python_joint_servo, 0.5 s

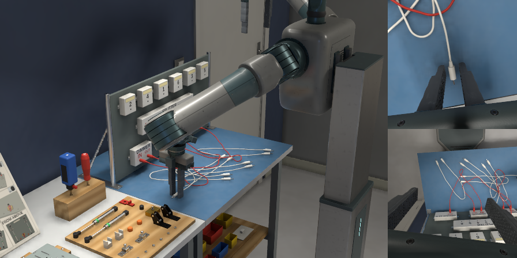R joints 118 29 -67 126 -48 102 -63, 342 -105 1467, 1 0 -100, 18 98 0, 128. L joints 51 63 -89 121 56 -73 151, 412 344 914, -1 3 -100, -100 5 1, 26. Torso joints 924. Base. Camera -655 1761 1909, 53 -76 -38, -82 -57 -1
right.servo_j([2.064, 0.513, -1.163, 2.206, -0.837, 1.785, -1.097])
right.gripper.move(0.128)
left.servo_j([0.895, 1.091, -1.555, 2.111, 0.970, -1.277, 2.644])
left.gripper.move(0.026)
torso.move(0.924)
base.move(0.000, 0.000, 0.000)

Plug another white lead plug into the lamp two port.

left.servo_j([0.920, 1.107, -1.545, 2.150, 0.988, -1.308, 2.628])
left.gripper.move(0.000)
